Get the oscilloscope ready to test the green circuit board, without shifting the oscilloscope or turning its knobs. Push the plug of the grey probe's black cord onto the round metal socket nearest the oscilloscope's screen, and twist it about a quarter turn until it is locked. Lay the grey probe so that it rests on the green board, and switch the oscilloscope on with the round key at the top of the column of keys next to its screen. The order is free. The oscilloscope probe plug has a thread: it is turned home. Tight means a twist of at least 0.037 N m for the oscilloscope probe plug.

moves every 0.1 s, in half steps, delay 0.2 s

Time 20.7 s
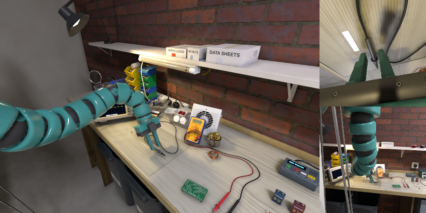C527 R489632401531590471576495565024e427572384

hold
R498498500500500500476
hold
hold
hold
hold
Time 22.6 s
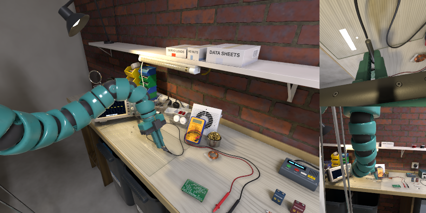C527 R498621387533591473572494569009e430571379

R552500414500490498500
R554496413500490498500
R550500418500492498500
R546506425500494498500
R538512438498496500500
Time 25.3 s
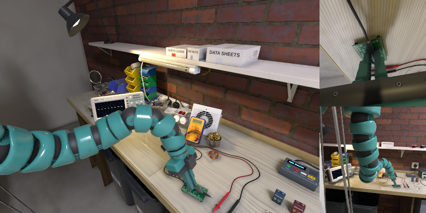C527 R522630350536591477563495577009e445580356

hold
hold
hold
R496494501
R496488501
R492472501
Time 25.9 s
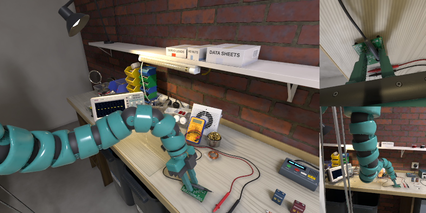C527 R522630350536591477563495577025e445580356

R491454504
R487440508
R484436511
R483444509e492468526
R489460506e494470523
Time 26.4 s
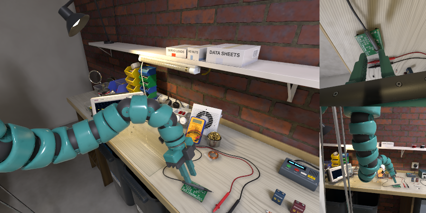C527 R520618351536591477563495577025e444575360

R492480503e496482513
hold
R498496500
hold
hold
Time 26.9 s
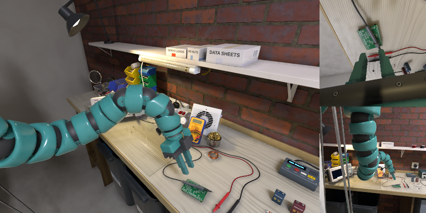C527 R518613352536591477563495577025e443571363

hold
hold
hold
hold
hold
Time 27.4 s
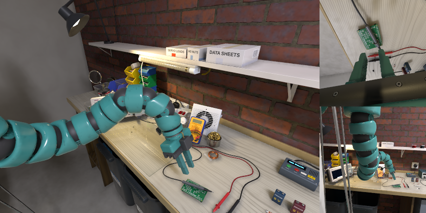C527 R518613352536591477563495577025e443571363

hold
hold
hold
hold
hold
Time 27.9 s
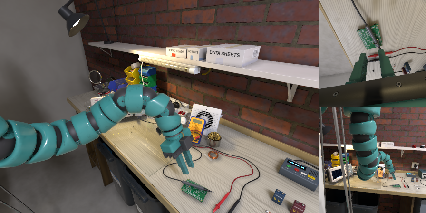C527 R518613352536591477563495577025e443571363

done
